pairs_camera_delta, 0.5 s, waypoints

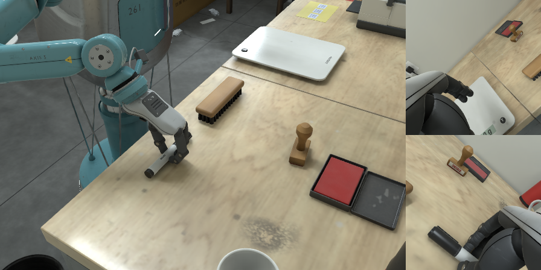R -62 32 755, 4 72 69, 83 36 -42, 12, tips 15 30 124, 21 57 125, 4 58 125. L 36 -399 941, 1 75 66, -85 -34 41, 96, tips 15 12 123, 21 -106 124, 4 -106 125. Camera 536, -1 -75 -66

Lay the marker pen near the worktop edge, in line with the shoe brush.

R: position x=+0 y=-6 z=-5 grip=+9 thumb thumb_x=+0 thumb_y=-6 thumb_z=+0 index index_x=+0 index_y=+6 index_z=+0 middle middle_x=+0 middle_y=+7 middle_z=+0 | L: position x=+0 y=+0 z=+0
